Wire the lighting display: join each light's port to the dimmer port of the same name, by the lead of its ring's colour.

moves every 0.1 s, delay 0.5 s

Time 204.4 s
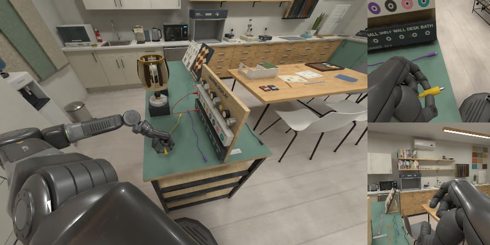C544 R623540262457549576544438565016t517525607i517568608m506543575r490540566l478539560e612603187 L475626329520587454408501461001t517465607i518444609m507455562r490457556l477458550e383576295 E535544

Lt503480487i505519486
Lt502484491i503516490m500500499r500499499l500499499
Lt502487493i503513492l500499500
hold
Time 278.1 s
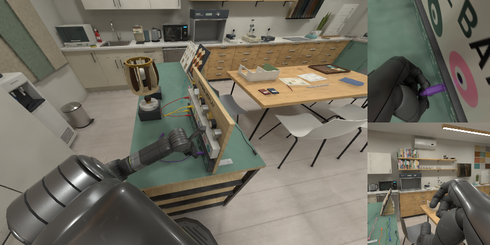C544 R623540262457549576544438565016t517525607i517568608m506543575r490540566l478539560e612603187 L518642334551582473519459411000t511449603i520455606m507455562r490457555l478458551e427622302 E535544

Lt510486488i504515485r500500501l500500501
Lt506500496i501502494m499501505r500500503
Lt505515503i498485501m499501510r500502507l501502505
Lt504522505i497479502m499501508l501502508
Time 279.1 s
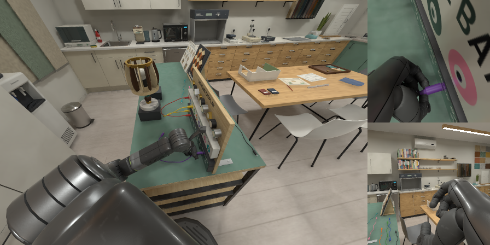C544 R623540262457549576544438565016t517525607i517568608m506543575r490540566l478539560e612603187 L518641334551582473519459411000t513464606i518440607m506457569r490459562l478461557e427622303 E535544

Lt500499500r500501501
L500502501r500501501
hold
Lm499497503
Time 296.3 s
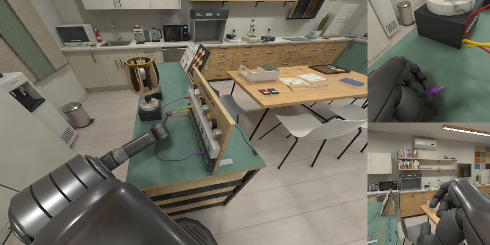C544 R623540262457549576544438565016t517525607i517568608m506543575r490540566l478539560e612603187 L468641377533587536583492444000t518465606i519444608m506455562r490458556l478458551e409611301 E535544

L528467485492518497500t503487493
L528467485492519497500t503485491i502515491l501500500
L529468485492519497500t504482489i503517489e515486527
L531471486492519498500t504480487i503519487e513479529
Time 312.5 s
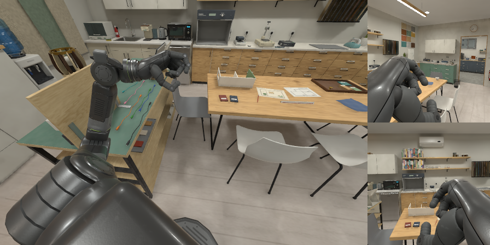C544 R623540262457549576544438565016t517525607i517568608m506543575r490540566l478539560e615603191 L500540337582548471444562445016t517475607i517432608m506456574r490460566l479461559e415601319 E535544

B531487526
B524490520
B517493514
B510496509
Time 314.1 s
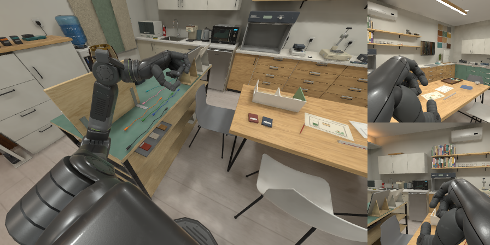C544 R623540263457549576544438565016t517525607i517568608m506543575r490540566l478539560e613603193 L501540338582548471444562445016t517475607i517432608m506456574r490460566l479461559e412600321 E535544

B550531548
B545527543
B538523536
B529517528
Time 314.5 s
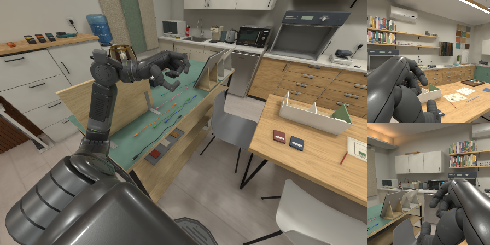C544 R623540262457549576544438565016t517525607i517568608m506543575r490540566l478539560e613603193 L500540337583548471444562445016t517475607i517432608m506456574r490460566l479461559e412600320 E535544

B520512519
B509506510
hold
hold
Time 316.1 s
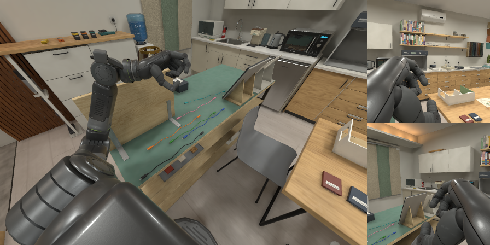C544 R623540262457549576544438565016t517525607i517568608m506543575r490540566l478539560e612603187 L500540337583548470444562445016t517475607i517432608m506456574r490460566l479461559e414600318 E535544

L516532539496481507500
L516532540496481507500
L516532541496481507500
L516533541495480507500e510502507
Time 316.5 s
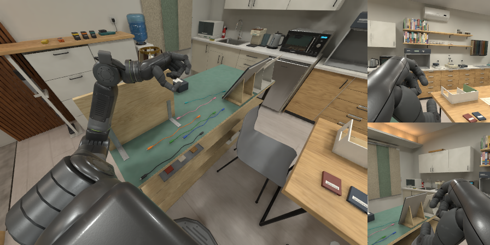C544 R623540262457549576544438565016t517525607i517568608m506543575r490540566l478539560e612603187 L502543342583550476446560441016t517475607i517432608m506456574r490460566l479461559e413601317 E535544

L516533541495480507500e518506509
L516533541495480506500
L517533542494480506500
L517533542494480505500
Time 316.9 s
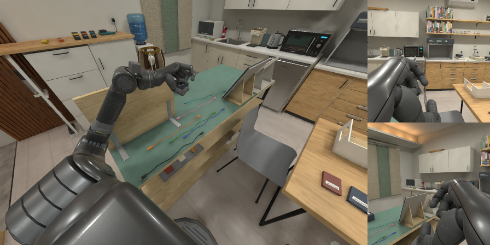C544 R623540262457549576544438565016t517525607i517568608m506543575r490540566l478539560e612603187 L508556357582557493457552426016t517475607i517432608m506456574r490460566l479461559e411599318 E535544

L517533542493481505500
L517533541493481505500
L517534541493481505500
L517534541493480505500
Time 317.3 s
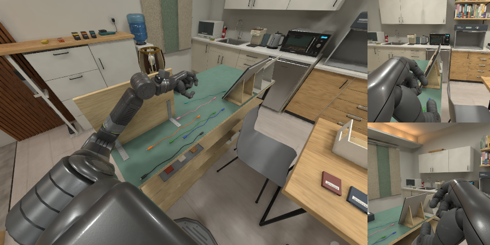C544 R623540262457549576544438565016t517525607i517568608m506543575r490540566l478539560e612603187 L514570374576564509474543414016t517475607i517432608m506456574r490460566l479461559e420602321 E535544

L517534541492481504500
L517535541492481503500
L515538539492481503500
L514541535492480503500
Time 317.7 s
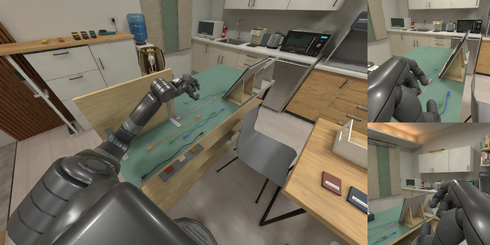C544 R623540262457549576544438565016t517525607i517568608m506543575r490540566l478539560e612603187 L521583390568570521494534406016t517475607i517432608m506456574r490460566l479461559e435607325 E535544

L512546528491480502500e539499501
L509551521491481501500
L504555512491481501500
L500557506491481501500
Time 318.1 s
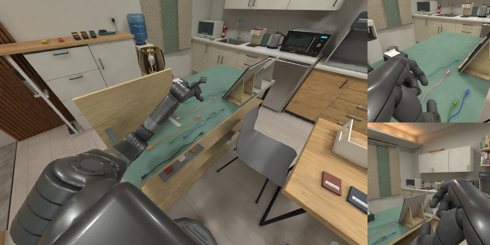C544 R623540262457549576544438565016t517525607i517568608m506543575r490540566l478539560e612603187 L527597407558576529517524404016t517475607i517432608m506456574r490460566l479461559e452608327 E535544

L496557504491482500500
L494555506492482499500
L493544508493485499500
L494530507495490499500
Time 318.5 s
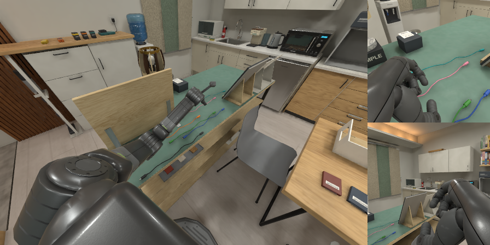C544 R623540262457549576544438565016t517525607i517568608m506543575r490540566l478539560e611603187 L531616417547582533540513409016t517475607i517432608m506456574r490460566l479461559e466608326 E535544

L495515504497495500500
L497506501499498500500
hold
hold
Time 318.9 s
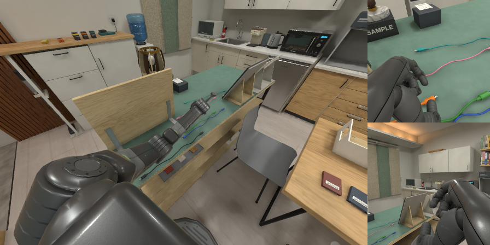C544 R623540262457549576544438565016t517525607i517568608m506543575r490540566l478539560e611603187 L530639420539585534561503421016t517475607i517432608m506456574r490460566l479461559e475608324 E535544

hold
hold
hold
L498497499
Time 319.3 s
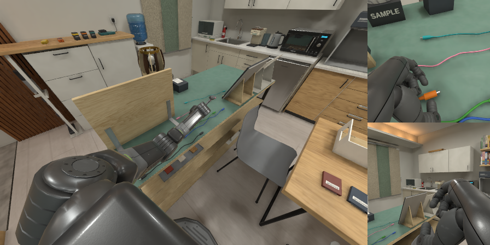C544 R623540262457549576544438565016t517525607i517568608m506543575r490540566l478539560e611603187 L528645421537587533566500425016t517475607i517432608m506456574r490460566l479461559e477607324 E535544

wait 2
L498500500
hold
L498499500
L497502501
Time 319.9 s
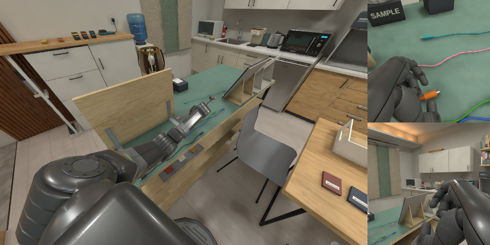C544 R623540262457549576544438565016t517525607i517568608m506543575r490540566l478539560e611603187 L528644421537587533566500425016t517475607i517432608m506456574r490460566l479461559e477607324 E535544

L496508502500499500500
L494514504
L494518505
L494518504
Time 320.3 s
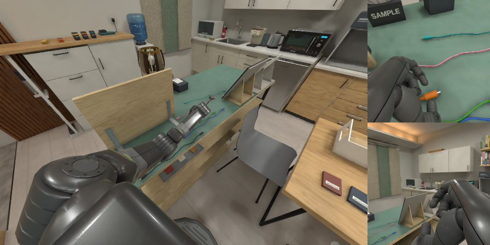C544 R623540262457549576544438565016t517525607i517568608m506543575r490540566l478539560e611603187 L528645421537587533566500425016t517475607i517432608m506456574r490460566l479461559e477607324 E535544

L496515502
L498508500
L499503499
hold
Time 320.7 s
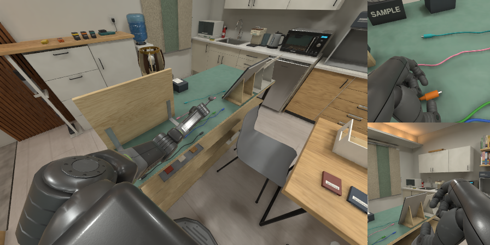C544 R623540262457549576544438565016t517525607i517568608m506543575r490540566l478539560e611603187 L527648422537587533567500426016t517475607i517432608m506456574r490460566l479461559e477607325 E535544

hold
Lt500498500i500503500
Lt500495500i500505500
hold
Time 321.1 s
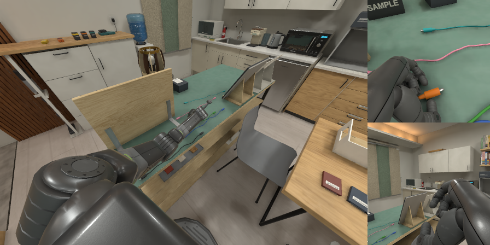C544 R623540262457549576544438565016t517525607i517568608m506543575r490540566l478539560e611603187 L526653423537587534567500425015t517474606i517432608m506456574r490460566l479461559e478607325 E535544

Li501505500
Li501505500
hold
Lt499498500i500505500
Lt499497500i500505500
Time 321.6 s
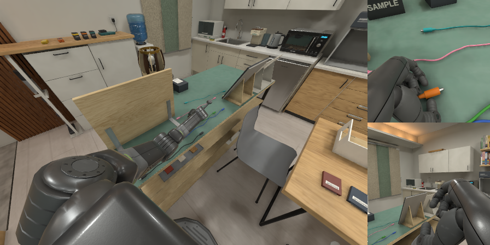C544 R623540262457549576544438565016t517525607i517568608m506543575r490540566l478539560e611603187 L526653423537587534567500426011t518472606i517435608m506456574r490460566l479461559e478607325 E535544

hold
Lt499500500
Lt501492496i502508495m500500499r500499499l500500499
Lt502482490i504516489m500500497r500500497l500500498
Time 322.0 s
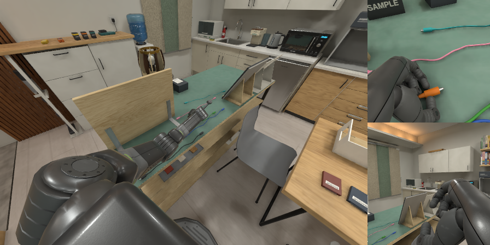C544 R623540262457549576544438565016t517525607i517568608m506543575r490540566l478539560e611603187 L526653423537587534567500426006t518469606i518440608m506456574r490460566l479461559e478607325 E535544

Lt503474484i505522483l501500497
Lm500500497r500500497
Li505522484m500500497r500500497l501499497
Lm500500497r500500497
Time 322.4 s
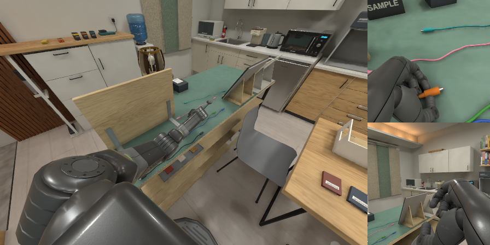C544 R623540262457549576544438565016t517525607i517568608m506543575r490540566l478539560e611603187 L526653423537587534567500426003t518468606i518443608m506456574r490460566l479461559e478607325 E535544

Li505523483m500500497r500500497l500500498
Lm500500497r500500497l500500498
hold
Lm500500497r500499497l500499498
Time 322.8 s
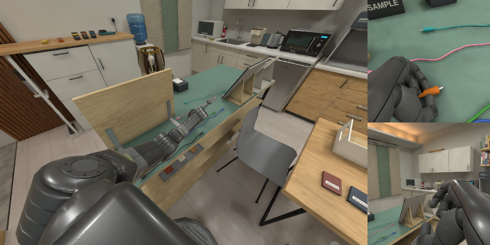C544 R623540262457549576544438565016t517525607i517568608m506543575r490540566l478539560e611603187 L526654423537587534567500426000t518465605i519444607m506456571r490460563l479461557e478607325 E535544

L498499500
L498495499501501500500
L496489497502503500500m500499498r499499499l500499499e487506499
L495483495503506500500t503480486i505520485r499499499l500499499
L493478492503508500500t502484490i504517489m500499497r499499498l500499498
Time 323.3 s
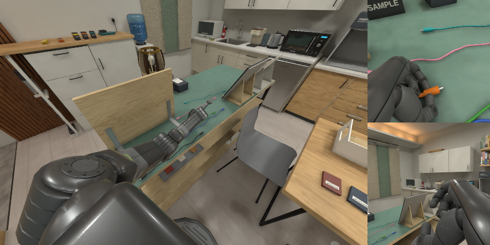C544 R623540262457549576544438565016t517525607i517568608m506543575r490540566l478539560e611603187 L526653423537587534567500426000t518465606i519444608m507456566r491460559l479460553e478607325 E535544

L492474488504509500500t501488493i503513492r500499498
L490469485504510500500t501489494i503512493m500499499r500499499l500499499
L488466482505512500500t501488493i503513492r500498500
L485461480506514500500t501485491i503515490m500500501
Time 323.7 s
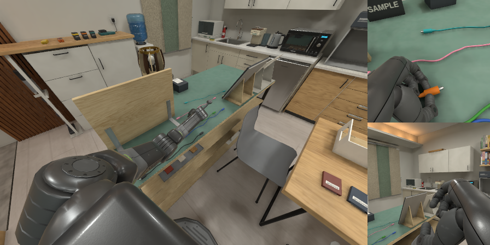C544 R623540262457549576544438565016t517525607i517568608m506543575r490540566l478539560e611603187 L525651422538586534565502424000t518465606i519444608m507456564r490459557l479459552e474609324 E535544

L483457475507516500500t502482489i504517488e453506495
L482455472507517499500t502480487i504519486l500500501e450502495
L481455469507517499500t503478486i505521484e448498495
L480457468507517498500t503476484i505523482
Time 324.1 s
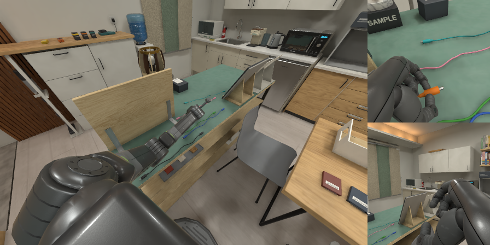C544 R623540262457549576544438565016t517525607i517568608m506543575r490540566l478539560e611603187 L523641418541585533555506417001t518465606i518444608m507455561r490458555l478458550e462614321 E535544

L480458467507518498500
L480459467507518497500
L480459467507518497500
L479459466507518496500
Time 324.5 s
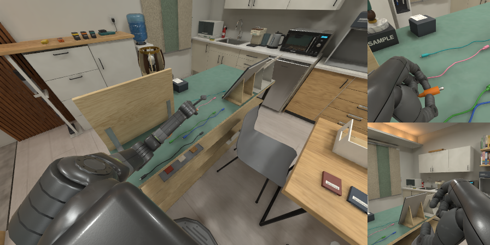C544 R623540262457549576544438565016t517525607i517568608m506543575r490540566l478539560e612603187 L517624408549581532536514408001t518465606i519444608m507455562r490457556l478458550e444615319 E535544

L479460465506518496500
L480460464506518496500
L480461463506518496500
L481461463506518495500
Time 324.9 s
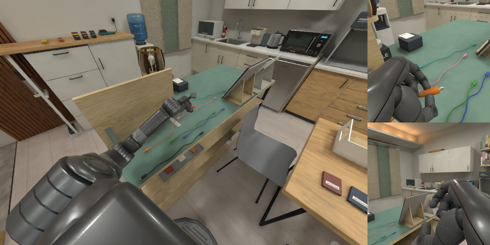C544 R623540262457549576544438565016t517525607i517568608m506543575r490540566l478539560e612603187 L510608394558577527514523404001t518465606i519444608m507455562r490457556l478458551e424611316 E535544

L481461463505518495500
L482461463505519494500
L482463464505518494500
L481463464505518494500
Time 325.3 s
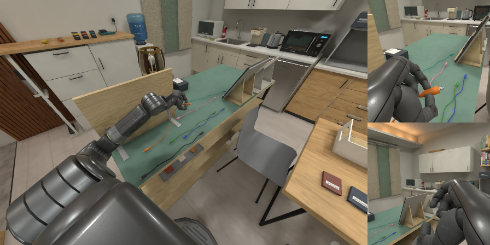C544 R623540262457549576544438565016t517525607i517568608m506543575r490540566l478539560e612603187 L502593380567572519492532405001t518465606i519444608m507455562r490457556l478458551e406601310 E535544

L480463464504518494500
L480463464504519493500
L480463464503519493500
L479464465503519493500
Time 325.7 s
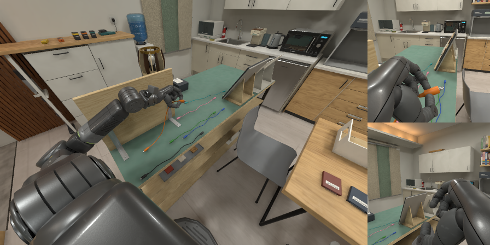C544 R623539262457549576544438565016t517525607i517568608m506543575r490540566l478539560e612603187 L495578365574567507472540413001t518465606i519444608m507455562r490457556l478458551e394594302 E535544

L477465466503518493500
L476468469502518493500
L477471472502517494500
L478475476501515494500
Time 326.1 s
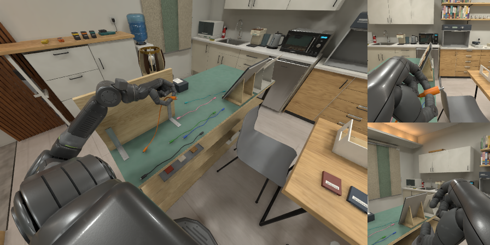C544 R623539262457549576544438565016t517525607i517568608m506543575r490540566l478539560e612603187 L488564349579561492456548424001t518465606i519444608m507455562r490457556l478458551e394598296 E535544

L480479480500513494500
L483483484500511495500
L485486487500509496500t503478485i505522483
L488489490500508497500t503480487i505520485
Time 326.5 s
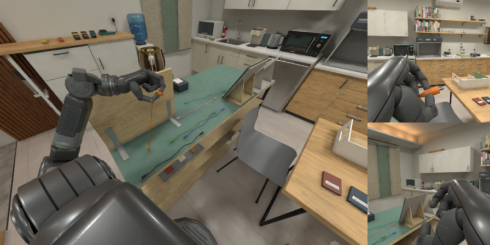C544 R623539262457549576544438565016t517525607i517568608m506543575r490540566l478539560e612603187 L480551335580555475443555439001t518465606i519444608m507455562r490457556l478458551e397600298 E535544

L490493494500506498500t502484491i504516489m500500499r500499499l500500499
L493496497t502488494i503512492
L497498499500502500500t501489494r500500499
hold
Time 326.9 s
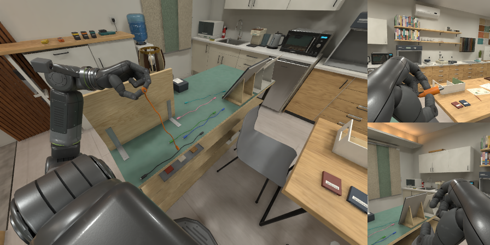C544 R623539262457549576544438565016t517525607i517568608m506543575r490540566l478539560e612603187 L472543326578550463438560450001t518465606i519444608m507455562r490457556l478458551e399601300 E535544

hold
hold
hold
hold
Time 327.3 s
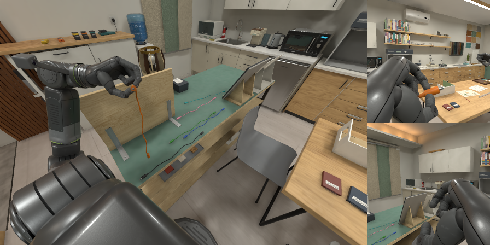C544 R623539262457549576544438565016t517525607i517568608m506543575r490540566l478539560e612603187 L468541323577548458436562454001t518465606i519444608m507455561r490456555l477458550e399601301 E535544

L502500502i502511493m500500501r500500501l501500501
hold
hold
L501500501
